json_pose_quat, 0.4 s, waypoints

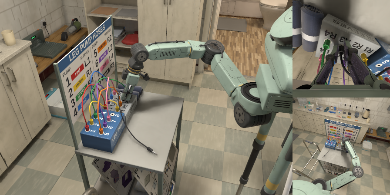R 795 -122 93, 30 8 -95, -34 94 -3, 14. Camera 479 859 858, 17 -78 -60, -98 -20 -1
{"arm": {"position": [0.795, -0.122, 0.093], "rotation": [0.155, -0.175, 0.972, 0.015], "gripper": 0.014}}

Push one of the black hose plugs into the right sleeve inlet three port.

{"arm": {"position": [0.797, -0.122, 0.077], "rotation": [0.149, -0.175, 0.973, 0.014], "gripper": 0.006}}
